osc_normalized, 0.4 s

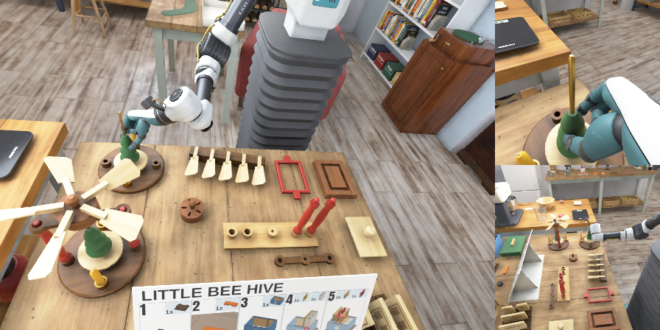R 378 -602 118, 37 -43 -82, -74 -67 2, 10, tips 16 29 124, 15 64 125, 6 45 63, -10 43 56, -22 42 51. Base. Camera 976 -423 714, -64 21 -74, 13 98 17

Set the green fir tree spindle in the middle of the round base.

[-0.001, 0.002, -0.007, 0.000, 0.000, 0.000, 1.00, 0.000, 0.000, 0.000, 0.000, 0.000, 0.000, 0.000, 0.000, 0.000, 0.000, 0.000, 0.000, 0.000, 0.000, 0.000, 0.000, 0.000, 0.000]
